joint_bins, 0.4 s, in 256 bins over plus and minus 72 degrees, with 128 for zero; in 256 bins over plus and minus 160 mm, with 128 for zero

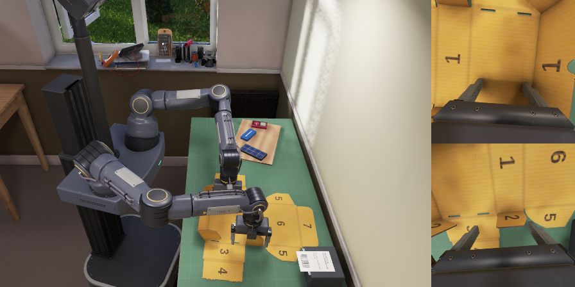R joints 24 78 61 56 -81 83 -73, 637 -208 51, 1 0 -100, 98 18 1, 109. L joints 12 79 51 84 -77 56 -15, 512 -43 17, 5 -26 -97, -98 -18 0, 89. Torso joints 564. Base. Camera 688 -942 1078, -19 76 -62, 96 27 2

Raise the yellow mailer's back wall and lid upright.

127 125 128 134 131 131 133 253 128 128 128 128 128 128 128 208 128 128 128 128
